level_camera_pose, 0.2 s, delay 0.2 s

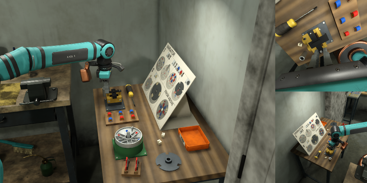R -170 731 1259, 0 100 0, -6 0 -100, 15. Camera 826, -1 51 86, 100 2 0
R457683565500600500494500400015

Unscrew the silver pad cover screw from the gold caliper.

R457683564500600500409500459015
